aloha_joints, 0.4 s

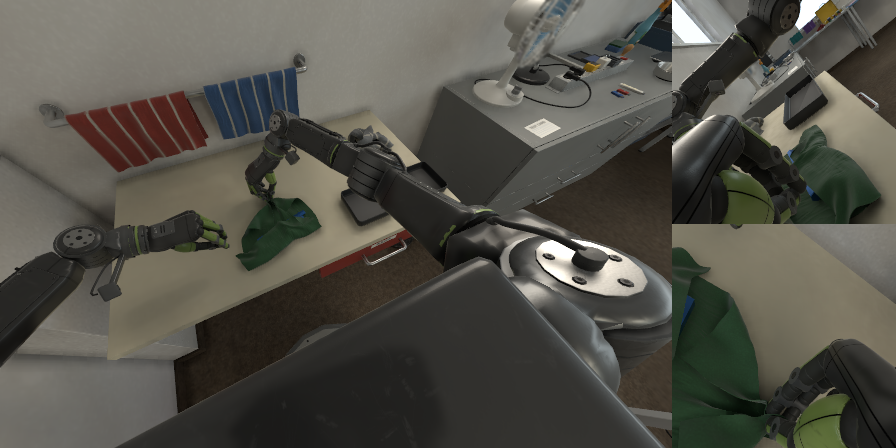R joints 66 6 -55 34 88 -77 -71, 583 -34 807, -9 0 -100, 2 100 0, 0, tips 16 41 124, 22 54 126, 4 54 126, -12 48 122, -28 49 110. L joints 51 53 -67 94 133 -52 -82, 436 111 863, 1 -50 -87, 0 87 -50, 0, tips 16 -45 122, 25 -52 126, 5 -48 124, -10 -42 60, -22 -40 54. Torso joints 393. Base. Head -26 57. Camera 86 -29 1348, 48 -24 -84, -44 -90 0
[0.893, 0.917, -1.166, 1.633, 2.323, -0.911, -1.426, 0.00, 0.016, -0.045, 0.122, 0.025, -0.052, 0.126, 0.005, -0.048, 0.124, -0.010, -0.042, 0.060, -0.022, -0.040, 0.054, 1.150, 0.105, -0.967, 0.599, 1.532, -1.344, -1.239, 0.00, 0.016, 0.041, 0.124, 0.022, 0.054, 0.126, 0.004, 0.054, 0.126, -0.012, 0.048, 0.122, -0.028, 0.049, 0.110, 0.393, 0.000, 0.000, 0.000, -0.450, 1.001]

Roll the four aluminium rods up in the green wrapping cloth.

[0.894, 0.914, -1.166, 1.627, 2.323, -0.913, -1.427, 0.00, 0.015, -0.044, 0.122, 0.024, -0.050, 0.126, 0.005, -0.049, 0.125, -0.010, -0.041, 0.059, -0.021, -0.040, 0.054, 1.153, 0.100, -0.966, 0.586, 1.533, -1.345, -1.246, 0.00, 0.017, 0.060, 0.116, 0.020, 0.042, 0.121, 0.005, 0.047, 0.122, -0.012, 0.048, 0.122, -0.028, 0.049, 0.110, 0.393, 0.002, 0.000, 0.000, -0.450, 1.001]
